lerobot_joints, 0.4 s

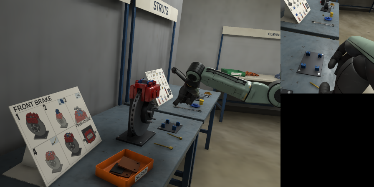R joints -21 7 96 -41 -86 106, 615 56 925, 43 8 -90, 18 -98 0, 23, tips 22 26 129, 23 83 131, 8 52 90, -13 48 80. Torso joints 769. Base. Camera -88 1060 1241, 69 -69 -22, -69 -71 9
{"j1.pos": -21.3, "j2.pos": 6.7, "j3.pos": 96.2, "j4.pos": -40.9, "j5.pos": -86.5, "j6.pos": 105.9, "grip.pos": 20, "thumb_x.pos": 22.0, "thumb_y.pos": 25.7, "thumb_z.pos": 128.8, "index_x.pos": 22.6, "index_y.pos": 82.7, "index_z.pos": 130.6, "middle_x.pos": 7.8, "middle_y.pos": 52.2, "middle_z.pos": 89.7, "ring_x.pos": -13.3, "ring_y.pos": 48.3, "ring_z.pos": 79.7, "t1.pos": 769.1, "forward.pos": 0.0, "left.pos": 0.0, "turn_left.pos": 0.0}

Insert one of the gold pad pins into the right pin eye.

{"j1.pos": -19.0, "j2.pos": 8.4, "j3.pos": 79.7, "j4.pos": -41.5, "j5.pos": -78.7, "j6.pos": 114.6, "grip.pos": 10, "thumb_x.pos": 22.3, "thumb_y.pos": 32.0, "thumb_z.pos": 128.6, "index_x.pos": 23.8, "index_y.pos": 76.2, "index_z.pos": 130.7, "middle_x.pos": 7.8, "middle_y.pos": 52.3, "middle_z.pos": 89.8, "ring_x.pos": -13.3, "ring_y.pos": 48.2, "ring_z.pos": 79.1, "t1.pos": 769.1, "forward.pos": -0.3, "left.pos": 0.0, "turn_left.pos": 0.0}
